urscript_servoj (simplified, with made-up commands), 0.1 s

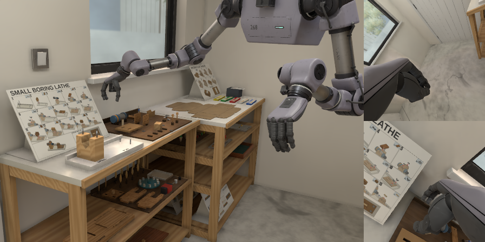R joints -7 51 86 18 -61 71, 416 -664 179, 4 3 -100, 48 -88 0, 56, tips 15 11 124, 24 82 126, 5 82 125, -11 40 66, -27 38 60. L joints -20 10 135 0 -80 0, 345 322 213, -3 16 -99, -100 5 4, 0, tips 15 -41 124, 21 -51 125, 5 -50 125, -11 -51 122, -29 -52 109. Torso joints 787. Base. Camera 1068 859 493, -56 -79 -25, -82 57 4
right: servoj([-0.1293, 0.8944, 1.4963, 0.3120, -1.0622, 1.2340])
right: rq_move(106)
right: set_thumb([0.015, 0.011, 0.124])
right: set_index([0.024, 0.082, 0.126])
right: set_middle([0.005, 0.082, 0.125])
right: set_ring([-0.011, 0.040, 0.066])
right: set_little([-0.027, 0.038, 0.060])
left: servoj([-0.3513, 0.1794, 2.3597, 0.0058, -1.3956, 0.0049])
left: rq_move(255)
left: set_thumb([0.015, -0.041, 0.124])
left: set_index([0.021, -0.051, 0.125])
left: set_middle([0.005, -0.050, 0.125])
left: set_ring([-0.011, -0.051, 0.122])
left: set_little([-0.029, -0.052, 0.109])
set_torso([0.787])
set_base([0.000, 0.000, 0.0000])

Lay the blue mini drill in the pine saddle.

right: servoj([-0.1850, 0.9258, 1.3691, 0.3589, -0.8867, 1.2220])
right: set_index([0.023, 0.083, 0.126])
right: set_ring([-0.011, 0.040, 0.067])
left: servoj([-0.3505, 0.1778, 2.3595, 0.0028, -1.3961, 0.0028])
left: set_thumb([0.015, -0.044, 0.122])
left: set_index([0.021, -0.049, 0.125])
left: set_middle([0.005, -0.049, 0.125])
set_base([0.000, 0.000, -0.0001])
